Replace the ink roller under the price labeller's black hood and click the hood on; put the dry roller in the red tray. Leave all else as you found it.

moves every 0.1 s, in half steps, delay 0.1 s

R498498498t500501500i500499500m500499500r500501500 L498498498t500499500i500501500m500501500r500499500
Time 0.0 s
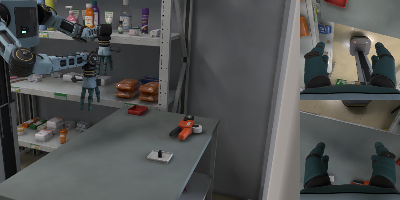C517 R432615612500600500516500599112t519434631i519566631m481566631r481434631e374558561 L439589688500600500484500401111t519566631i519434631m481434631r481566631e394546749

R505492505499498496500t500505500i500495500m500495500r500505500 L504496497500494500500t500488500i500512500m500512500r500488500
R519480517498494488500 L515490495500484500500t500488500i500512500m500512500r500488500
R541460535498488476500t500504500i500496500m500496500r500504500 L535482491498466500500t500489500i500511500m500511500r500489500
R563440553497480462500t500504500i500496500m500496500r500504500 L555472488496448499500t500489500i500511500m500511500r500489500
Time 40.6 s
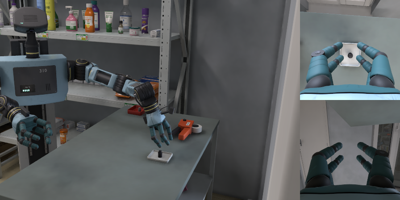C517 R412611495576534444559500581034t518475631i519525631m481525631r481475631e299608548 L519634551540591487469500405032t519524631i519476631m481476631r481524631e470596629

hold
L495516502
L493534501
L493552501
L496558500
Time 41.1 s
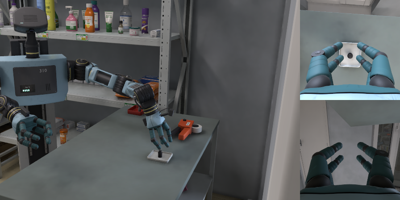C517 R412611495576534444559500581034t518475631i519525631m481525631r481475631e299608548 L518637551540591487469500405032t519524631i519476631m481476631r481524631e470597629

L497552501
L497540503
L497526503
L497516503
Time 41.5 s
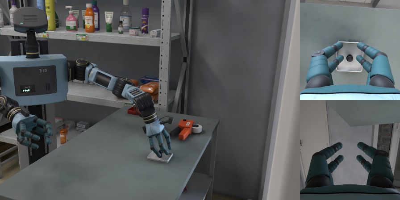C517 R412611495576534444559500581034t518475631i519525631m481525631r481475631e299608548 L518645550540591487469500405032t519524631i519476631m481476631r481524631e469600630

hold
hold
hold
hold
hold
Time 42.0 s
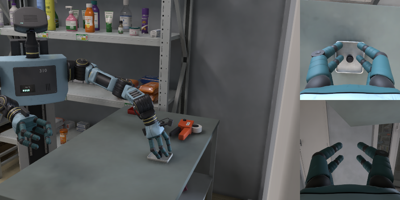C517 R412611495576534444559500581034t518475631i519525631m481525631r481475631e299608548 L518647550540591487469500405032t519524631i519476631m481476631r481524631e469601630

Lt500490500i500510500m500510500r500490500
Lt500497499i500505499m500504499r500495499
Lt500496500i500504500m500503500r500496500
Lt500495500i500505500m500504500r500495500
Lt500496500m500503500
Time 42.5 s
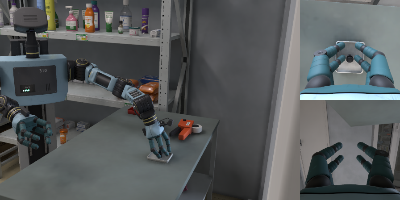C517 R412611495576534444559500581034t518475631i519525631m481525631r481475631e299608548 L518647550540591487469500405022t519519631i519481631m481481630r481519631e469601630

Lt500496500m500504500
Li500503499r500497499
Lt500495498i500508497m500508498r500491497
L497488501t500492496i500513494m500514495r500486494
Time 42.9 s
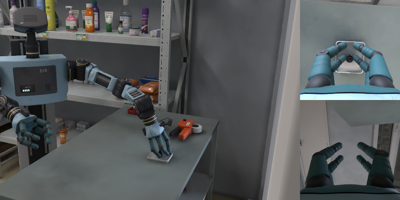C517 R412611495576534444559500581034t518475631i519525631m481525631r481475631e299608548 L518647550540591487469500405012t519514631i519485631m481483631r481515631e469601630

L497472501t500501500i500499501m500503500r500499500
L498452504t500504502
L499436506
L507430525499492502500
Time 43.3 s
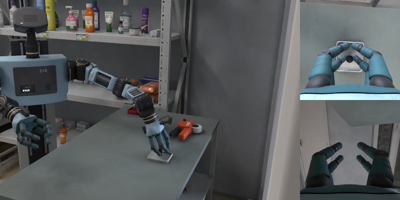C517 R412611495576534444559500581034t518475631i519525631m481525631r481475631e299608548 L518643550540591487469500405008t519513630i519489630m481484631r481515631e470599630

L517432551499480502500m500504500
L532446586500464500500
L544466618500452500500m500504499
L552482639500444500500m500504499r500497499
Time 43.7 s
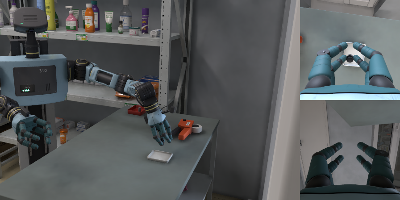C517 R412611495576534444559500581034t518475631i519525631m481525631r481475631e299608548 L521633559541591491480499402011t519514631i519487631m481485632r481516632e474596637

L555492651500438500500
L558496657502436501500m500504498r500496499
L557498657502436501500
L559498657502436501500
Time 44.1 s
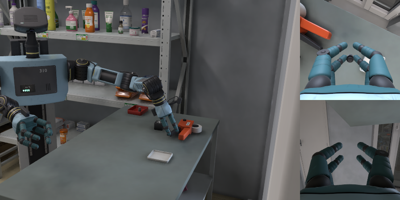C517 R412611495576534444559500581034t518475631i519525631m481525631r481475631e299608548 L529632579542591502508499400011t519514631i519487631m481485632r481516632e477596647

L558496657502436501500m500504498r500495499
L558496657502436501500
L558496657502436501500r500494498
L558496657500436500500m500505499
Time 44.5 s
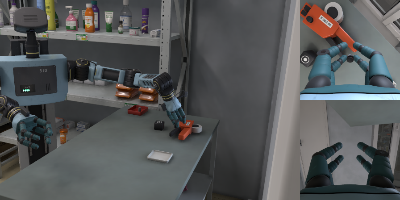C517 R412611495576534444559500581034t518475631i519525631m481525631r481475631e299608548 L539631603538591517541500409011t519514631i519487631m481485631r481516632e479594660

L557496657500436500500
L558496655501436498500
L556496654503436499500m500506498r500494498
L551500641503442499500
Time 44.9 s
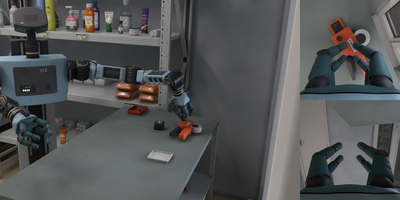C517 R412611495576534444559500581034t518475631i519525631m481525631r481475631e299608548 L548631628530591528570500428011t519514631i519487631m481485632r481515631e479591668

L542506622502450501500
L530516590500464500500
L519522556501478498500m500506498
L508522527
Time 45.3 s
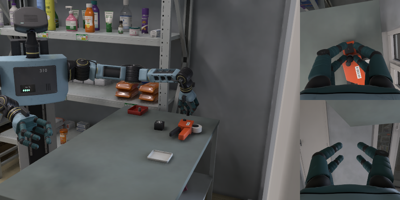C517 R412611495576534444559500581034t518475631i519525631m481525631r481475631e299608548 L556632648520591536587500451011t519514631i519487631m481485631r481515631e479590668

L501518512m500507498r500493498
hold
Lm500507497
L497500501500500500500
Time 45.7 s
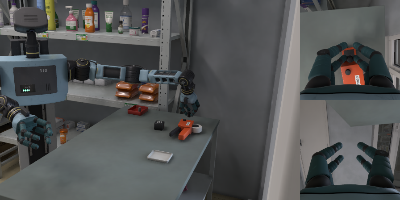C517 R412611495576534444559500581034t518475631i519525631m481525631r481475631e299608548 L557636652519591537589500455011t519514631i519487631m481485632r481515631e479591668

Lr500493497
Lm500507497
hold
hold
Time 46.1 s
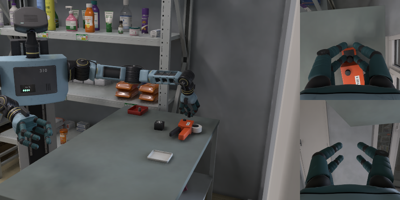C517 R412611495576534444559500581034t518475631i519525631m481525631r481475631e299608548 L558636652518591537589500455011t519514631i519487631m481485631r481515631e479591667

Lr500492497
Lm500508497
L496498500m500508498
hold
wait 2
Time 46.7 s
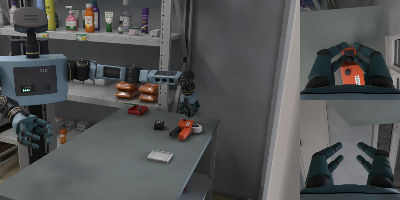C517 R412611495576534444559500581034t518475631i519525631m481525631r481475631e299608548 L557636652518591537589500455011t519514631i519487631m481485631r481514631e479591667

Lm500509497
L495504502
L492516503
L491524505
L492528503
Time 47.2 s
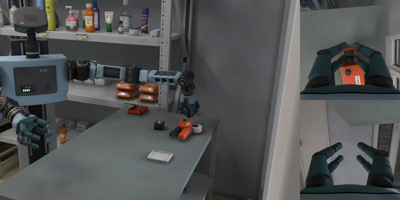C517 R412611495576534444559500581034t518475631i519525631m481525631r481475631e299608548 L557637652519591537589500455011t519514631i519487631m481485631r481515631e479592668

L495528502r500491498
L496528500
L497524501m500509496
L497518503r500491497
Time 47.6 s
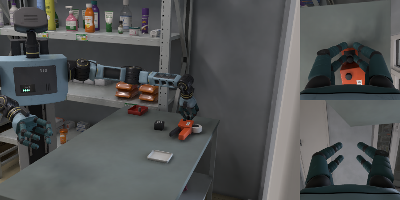C517 R412611495576534444559500581034t518475631i519525631m481525631r481475631e299608548 L557642652519591537589500455011t519514631i519487631m481485631r481514632e479592669

L497512501m500510496
hold
Lr500491496
hold
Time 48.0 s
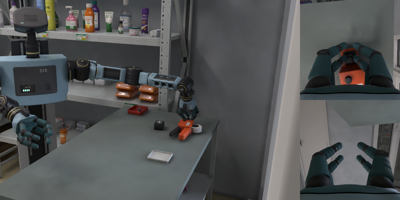C517 R412611495576534444559500581034t518475631i519525631m481525631r481475631e299608548 L557644652519591537589500455011t519514631i519487631m481486631r481514632e479593669

hold
hold
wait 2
Lt500512500i500487500m500497498r500504498
Lt500524500i500476500m500482499r500518499
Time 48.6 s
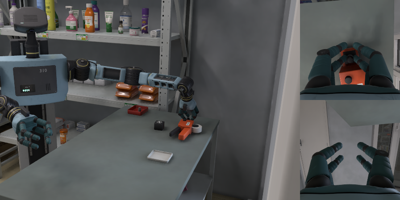C517 R412611495576534444559500581034t518475631i519525631m481525631r481475631e299608548 L557644652518591537589500455012t519515631i519486631m481486631r481515631e479593668

Lt500521500m500478499r500522499
Lm500480500r500519500
L495496502m500489501
Lr500504501
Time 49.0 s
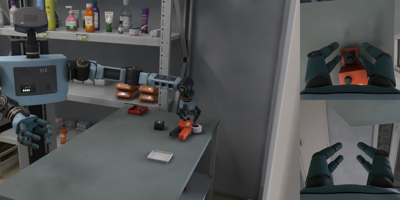C517 R413611495576534444559500581034t518475631i519525631m481525631r481475631e299608548 L557645652518591537589500455055t519536631i519465631m481467630r481533630e479593668

hold
hold
L497490501
L497474501
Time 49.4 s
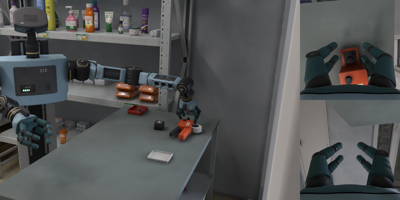C517 R412611495576534444559500581034t518475631i519525631m481525631r481475631e299608548 L557644652518591537589500455058t519537631i519463631m481462631r481537631e479593669

L494454499
L490436498498500499500
L467436490494498499500
L434446475487494499500
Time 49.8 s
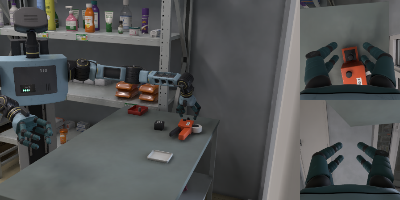C517 R412611495576534444559500581034t518475631i519525631m481525631r481475631e299608548 L556638652519591537589500455058t519537631i519463631m481462631r481537631e479592669

L400464460484492497500
L373482450479490497500
L359494444477488498500
L352500443474488499500
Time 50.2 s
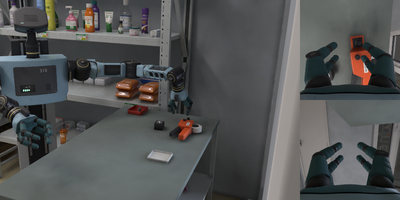C517 R412611495576534444559500581034t518475631i519525631m481525631r481475631e299608548 L542632645520593530591493459058t519537631i519463631m481462631r481537631e477586681

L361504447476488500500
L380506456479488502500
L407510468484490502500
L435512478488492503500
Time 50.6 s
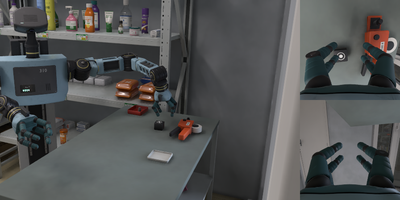C517 R412611495576534444559500581034t518475631i519525631m481525631r481475631e299608548 L522633637521596519593487465058t519537631i519463631m481462631r481537631e473578692

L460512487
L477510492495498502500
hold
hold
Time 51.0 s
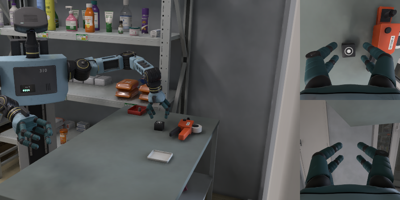C517 R412611495576534444559500581034t518475631i519525631m481525631r481475631e299608548 L516635634519597516594486468058t519538631i519463631m481462631r481537631e472576694

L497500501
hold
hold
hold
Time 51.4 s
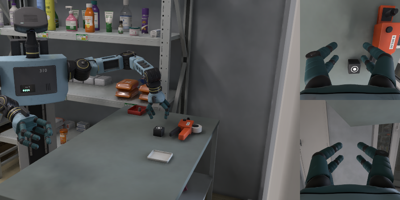C517 R412611495576534444559500581034t518475631i519525631m481525631r481475631e299608548 L516635634519597515594486468058t519538631i519463631m481462631r481537631e472575695

hold
L497498483500502500500
L496498465500504500500
L494498445500506500500
